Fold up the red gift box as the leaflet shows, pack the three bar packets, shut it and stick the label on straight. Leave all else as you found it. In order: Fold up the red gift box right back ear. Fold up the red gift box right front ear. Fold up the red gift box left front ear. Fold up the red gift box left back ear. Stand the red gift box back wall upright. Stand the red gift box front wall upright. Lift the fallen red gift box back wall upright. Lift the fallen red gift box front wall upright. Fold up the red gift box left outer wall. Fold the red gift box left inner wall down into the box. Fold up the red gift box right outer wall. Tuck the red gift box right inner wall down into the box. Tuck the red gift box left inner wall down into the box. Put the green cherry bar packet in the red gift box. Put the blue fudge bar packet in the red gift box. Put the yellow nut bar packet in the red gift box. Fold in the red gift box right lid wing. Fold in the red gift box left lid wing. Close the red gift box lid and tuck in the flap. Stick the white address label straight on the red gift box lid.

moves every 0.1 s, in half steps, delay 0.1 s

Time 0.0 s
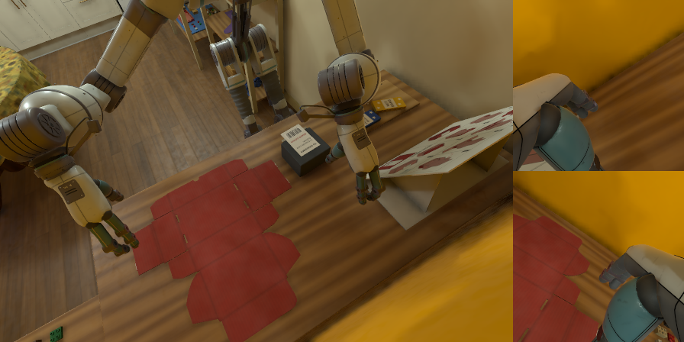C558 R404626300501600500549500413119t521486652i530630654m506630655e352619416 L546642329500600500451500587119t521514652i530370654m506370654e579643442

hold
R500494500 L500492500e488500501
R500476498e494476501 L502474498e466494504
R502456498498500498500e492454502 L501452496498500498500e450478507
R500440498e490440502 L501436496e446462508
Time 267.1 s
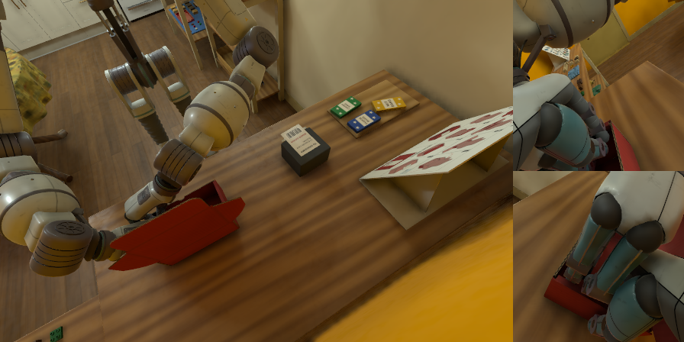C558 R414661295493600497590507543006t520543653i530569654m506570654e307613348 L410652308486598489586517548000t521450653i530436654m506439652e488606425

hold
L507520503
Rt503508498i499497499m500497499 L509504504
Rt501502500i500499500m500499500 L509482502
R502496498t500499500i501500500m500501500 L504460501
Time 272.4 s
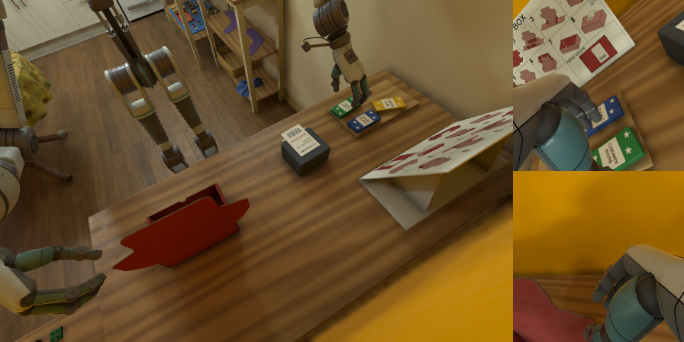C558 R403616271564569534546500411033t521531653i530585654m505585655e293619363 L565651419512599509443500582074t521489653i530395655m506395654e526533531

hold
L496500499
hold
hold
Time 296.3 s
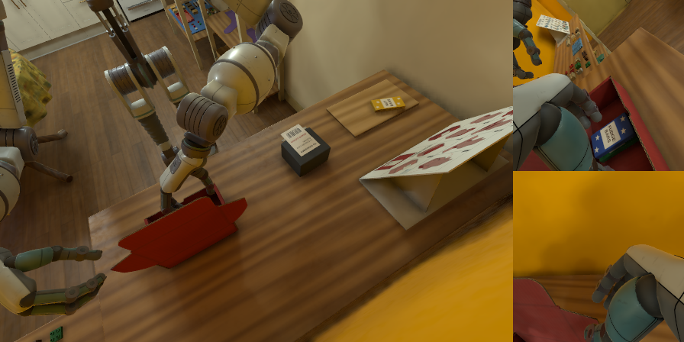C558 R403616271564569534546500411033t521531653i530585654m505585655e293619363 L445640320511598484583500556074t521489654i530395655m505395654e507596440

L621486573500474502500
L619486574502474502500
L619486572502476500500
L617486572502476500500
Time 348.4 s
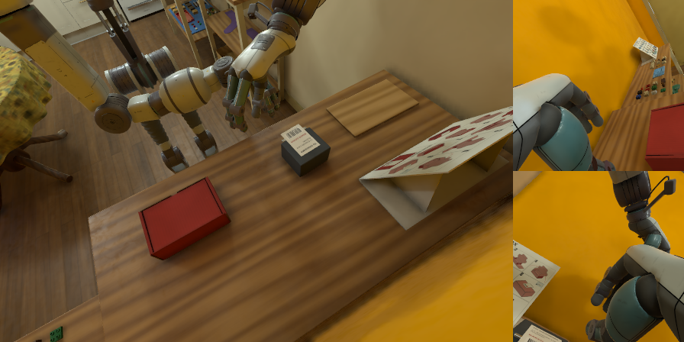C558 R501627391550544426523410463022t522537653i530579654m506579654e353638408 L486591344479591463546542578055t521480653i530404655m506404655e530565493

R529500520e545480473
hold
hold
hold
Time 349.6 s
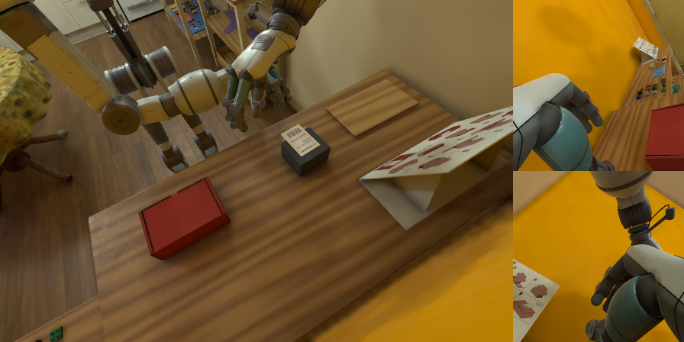C558 R507627395552535422519406471022t522537653i530579654m506579654e366633400 L486591344479591463546542578055t521480653i530404655m506404655e530565493

R501560494e517488474
R502576489e513492487
R504572491500502500500e510498506
R504562491
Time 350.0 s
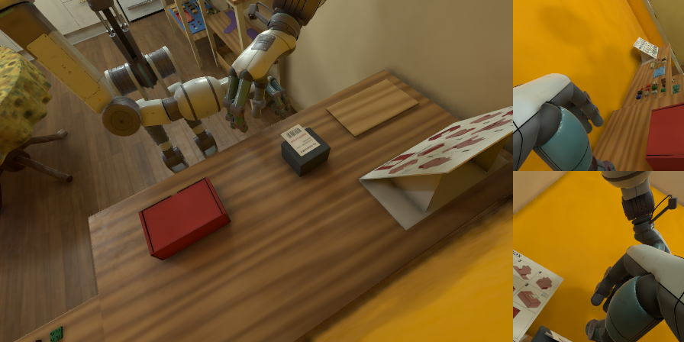C558 R508638394552535422519406471022t522537653i530579654m506579654e368632397 L486591344479591463546542578055t521480653i530404655m506404655e530565493

R504552491
R506542488
R508536488
R506522490
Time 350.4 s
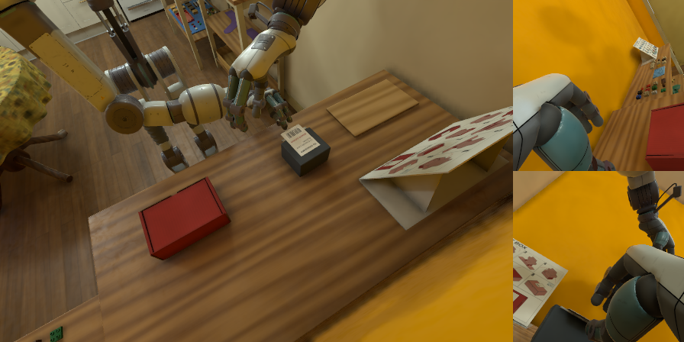C558 R509648392552534422518406471022t522537653i530579654m506579654e370632399 L486591344479591463546542578055t521480653i530404655m506404655e530565493

hold
hold
R498500502
hold
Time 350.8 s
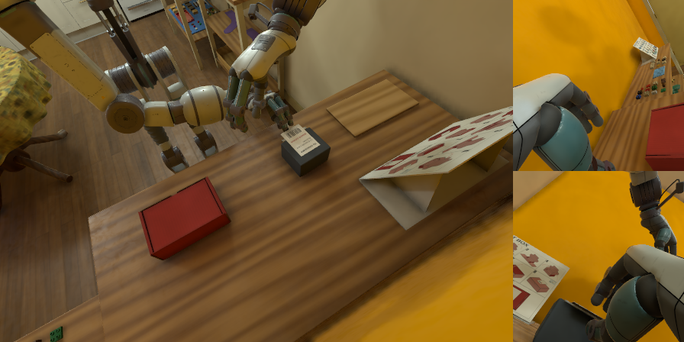C558 R509650391552535422519406471022t522537653i530579654m506579654e370632399 L486591344479591463546542578055t521480653i530404655m506404655e530565493

hold
hold
R498498500
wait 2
R500500500
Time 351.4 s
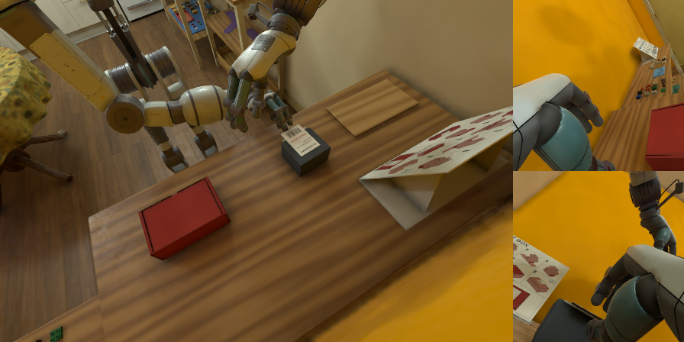C558 R509650391552535422519406471022t522537653i530579654m506579654e370632399 L486591344479591463546542578055t521480653i530404655m506404655e530565493

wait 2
R508500488
R515500476
R521500467
R520500469
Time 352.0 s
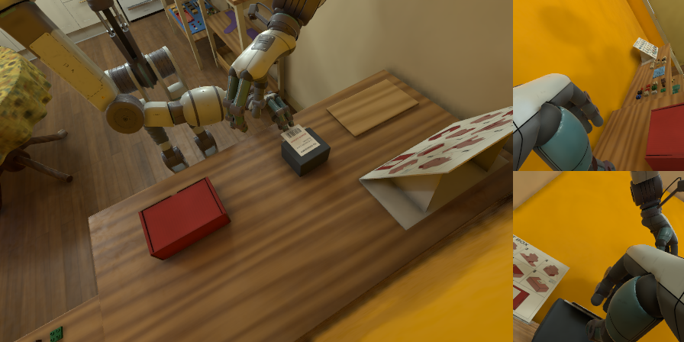C558 R510650389552535422519406471022t522537653i530579654m506579654e371631399 L486591344479591463546542578055t521480653i530404655m506404655e530565493

R515500476
R508500488
hold
hold
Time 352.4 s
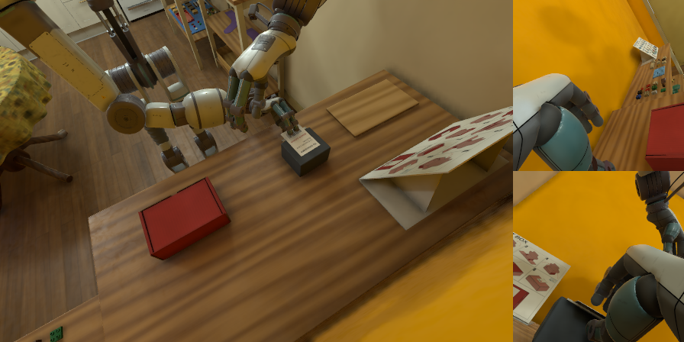C558 R514650384552535422519406471022t522537653i530579654m506579654e373630397 L486591344479591463546542578055t521480653i530404655m506404655e530565493

Rt500502500i500497500m500497500
Rt500504500i500496500m500495500
Ri500495500
Rt500504500i500495500m500495500
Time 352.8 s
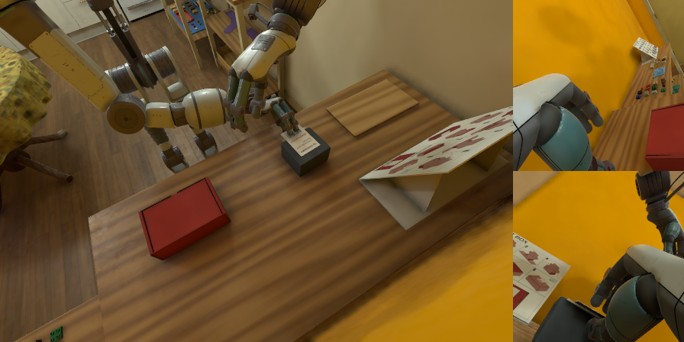C558 R514650384552535422519406471016t522540653i530576655m506576654e373630397 L486591344479591463546542578055t521480653i530404655m506404655e530565493

Rt500503500i500495500m500495500
Rt500503500i500495500m500495500
Rt499503500i500495500m500495500
Rt499503500i500495500m500495500
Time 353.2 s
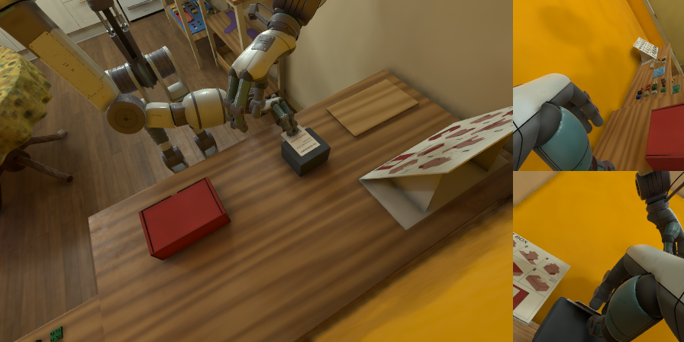C558 R514650384552535422519406471006t522543653i530570655m506570654e373630397 L486591344479591463546542578055t521480653i530404655m506404655e530565493

Rt500504500i500495500m500495500
Rt500504500i500499500m500499500
Rt500504500m500501499
Rt500502499i500496499m500498499
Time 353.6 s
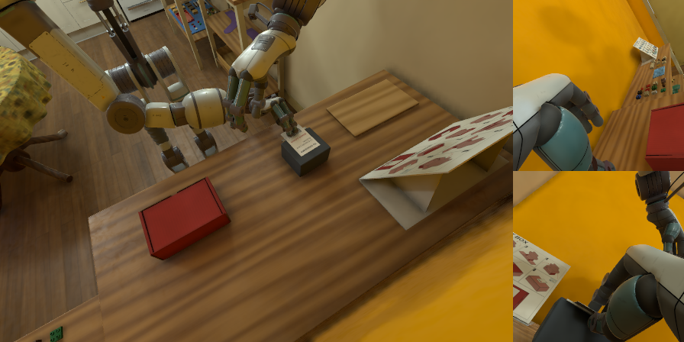C558 R513650384552535422519406471001t521546653i530568655m506568655e373630397 L486591344479591463546542578055t521480653i530404655m506404655e530565493

Rt501504498i500493497m500495498
Rt501508497i500490497m501494498
R500502500t501510497
hold
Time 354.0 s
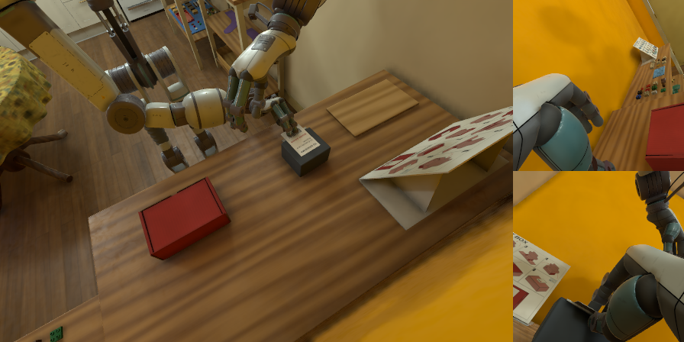C558 R514650384552535422519406471000t522547653i530566655m506566654e373630397 L486591344479591463546542578055t521480653i530404655m506404655e530565493

Ri499492497
hold
R498494502
R497484505
R495474507
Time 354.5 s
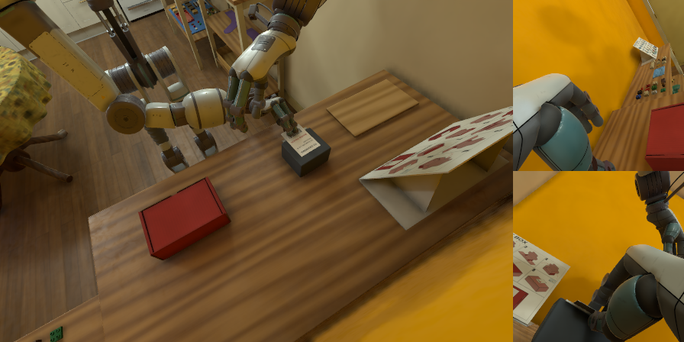C558 R514649384552535422519406471000t522548653i530566655m506566654e373630397 L486592344479591463546542578055t521480653i530404655m506404655e530565493

R494468510
R494458510
R495450507e495498485
R497444507e502490471
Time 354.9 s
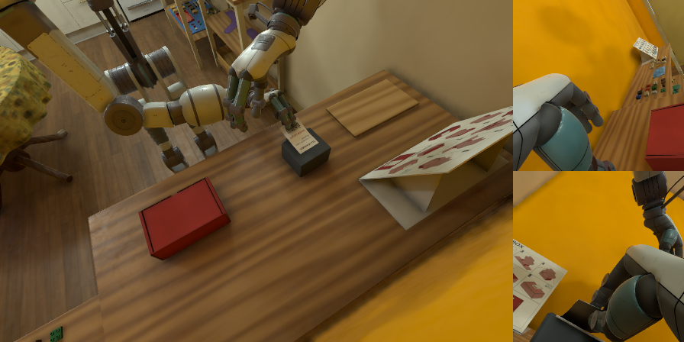C558 R512642386552535422519406471000t522549652i530564654m506565654e371630396 L486591344479591463546542578055t521480653i530404655m506404655e530565493

R497444505e509484459
R497444505t500505498i500496498m500497499e509486465
R497448507e503492479
R497462507
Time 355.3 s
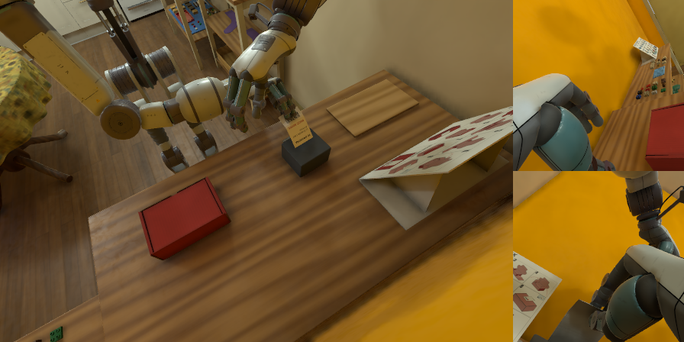C558 R512631387552535422519406471000t522548652i530564654m506565654e372628389 L486591344479591463546542578055t521480653i530404655m506404655e530565493

R498482502i499496499m500498499
hold
hold
hold
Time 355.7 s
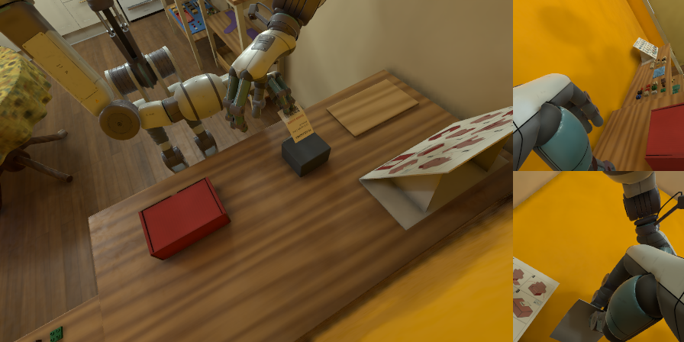C558 R511627387552535422519406471000t521548652i529564654m506565654e372628388 L486591344479591463546542578055t521480653i530404655m506404655e530565493

R463500471 L485514487t500497500i500503500m500503500
R424498443500502500500 L468530474t500493500i500507500m500507500
R397502423e399508432 L455540465t500490500i500510500m500510500
R396498421t501508498i500495498e401500432 L455536463t500489500i500511500m500511500
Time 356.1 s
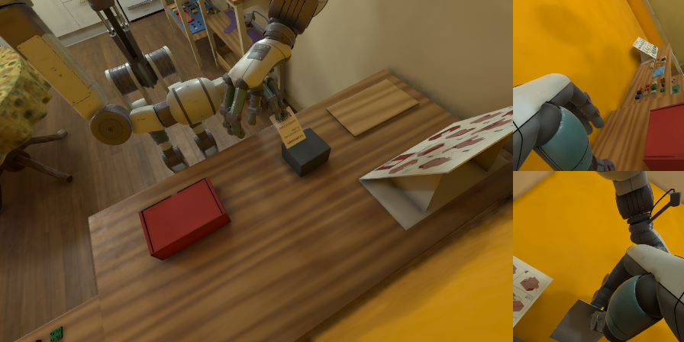C558 R502627381551535422519406470000t521548652i529564654m506565654e365629384 L482595341479591463546543578046t521476654i530409655m506409655e530567490

R399498422m500497499e400494436 L458538466t500489500i500511500m500511500
R401500426500504500500t501509498i500494498e401494444 L460540470t500491500i500506500m500506500
R404498427e402488448 L461538472t500496500i500505500m500505500
R403498425498504500500e401484450 L460536470t500500499i500502500m500501500
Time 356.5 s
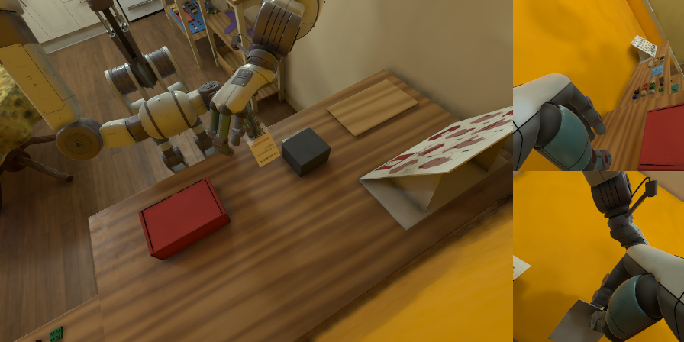C558 R482627365550536421519407470000t521548653i530564654m506565654e344628371 L473603334479591464546542578022t522463654i530421655m506421655e527574483

R401496424498504498500t501507498i500495498e399478453 L458536466t500496499i500505499m500503499
R399502426t501506498i500496498m500498499e400474457 L458540466t500498500i500501500m499501500
R401500426t501507498i500495498m500497499e401470459 L460538468
R403498425498504500500t501508497e401464461 L460536468
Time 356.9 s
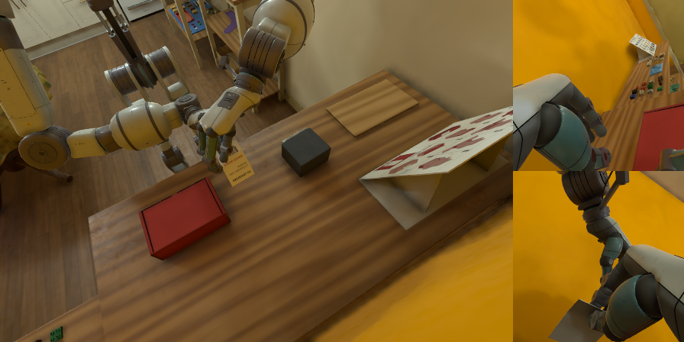C558 R462627350549535421518406470000t522548653i530564654m506565655e324624361 L465610327479591463546542578017t522461653i530424655m506423655e524581475

R402498428t500505498i499496499m500498499e402460465 L458540468i500499500
R402498428500504500500t500506498e403456468 L460538468500500500500
R401498426t500505499e403452470 L460538468
R401500426500504500500e406448474 L458538468
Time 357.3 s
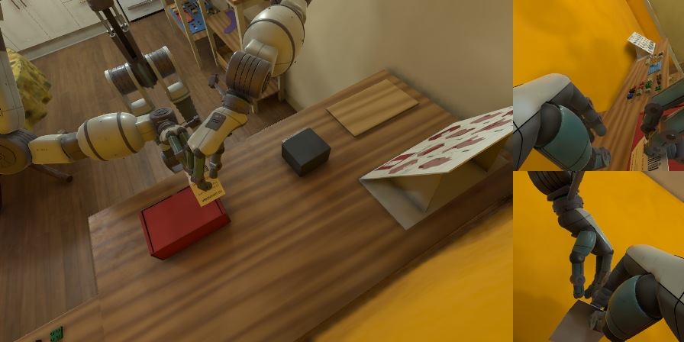C558 R442627335548535420518406469000t521548653i529564655m506565654e304616354 L457618321479591464546542578018t522461653i530423655m505423655e519588468

R404500427e409446477 L458536468
R411504432e418448483 L460536468
R434524453e445468494 L460540468500502500500
R463540473e476490503 L460538468
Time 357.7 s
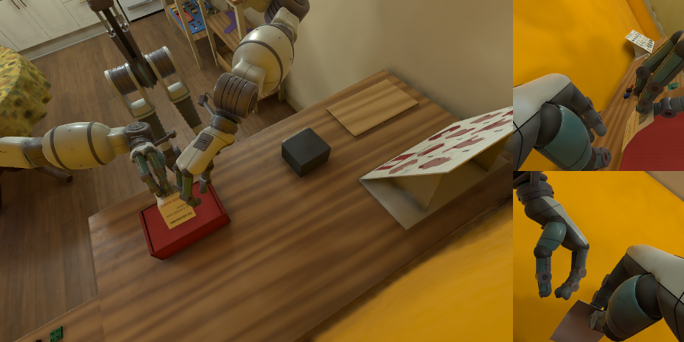C558 R423627321547535419517406469000t521548653i529564655m506565655e285605349 L448626315478591464546542578018t522461653i530423655m505423655e514594460

R486548493500502500500t501506498e500508510 L462536467
R496544501e508512510 L462534469
R498538509502502502500 L473522481
R494530512
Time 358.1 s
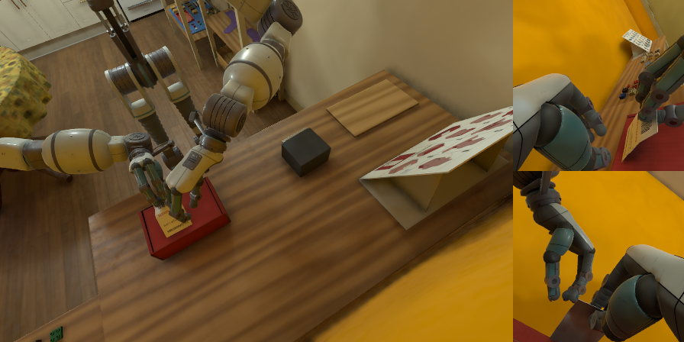C558 R420636320546535419517406469000t521548653i529564655m506565655e282605350 L441633308478591464547542578018t522461653i530423655m505423655e508599453

R492528512505500503500 L500500500
R493526514
R496518509
hold
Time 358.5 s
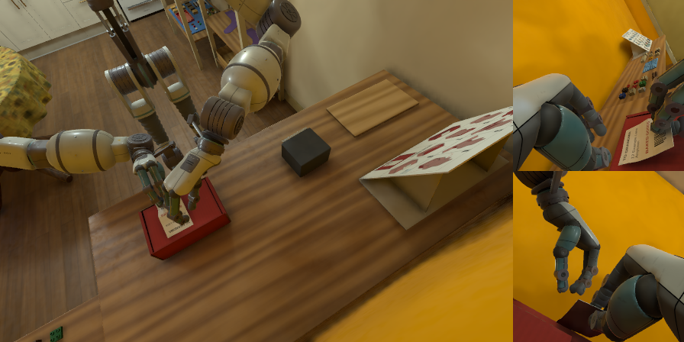C558 R419642322546538420518407467000t521548653i529564655m506565655e282606352 L440634308478591464547542578018t522461653i530423655m505423655e507600452

hold
hold
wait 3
L500502502
hold
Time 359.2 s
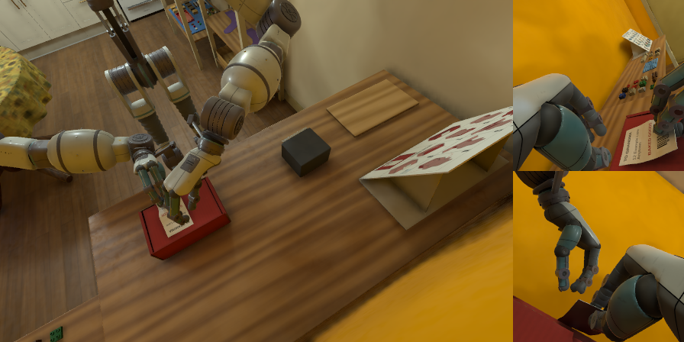C558 R419642322546538420518407467000t521548653i529564655m506565655e282607352 L440634308478591464547542578018t522461653i530423655m505423655e507600452

hold
hold
R501500496502500498500t500506498i500496498
R500500492503502495500
R500502492505502493500
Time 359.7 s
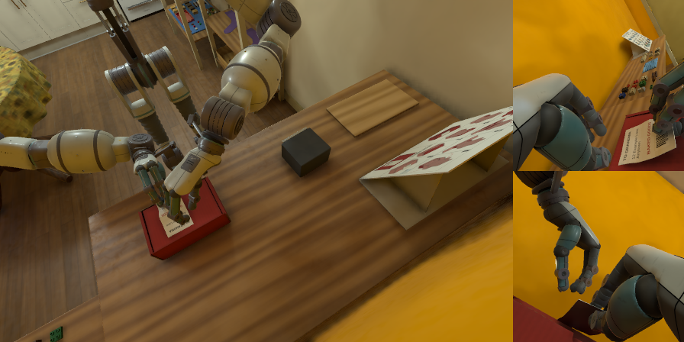C558 R419642322546538420518407467000t521548653i529564655m506565655e282607352 L440634308478591464547542578018t522461653i530423655m505423655e507600452

R501502494505502493500
hold
R500500498
hold
